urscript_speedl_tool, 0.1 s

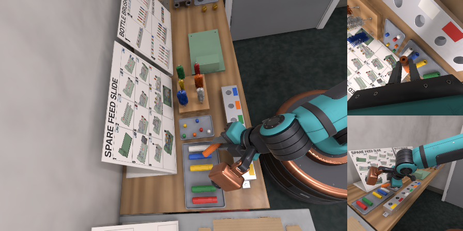R 33 633 198, -60 77 21, 58 60 -55, 19. Camera 731, -16 89 44, 98 18 0

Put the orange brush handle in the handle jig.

speedl(in_tool([0.150, -0.025, -0.019, 0.18, 0.32, -1.34]), a=5)
rq_move(254)
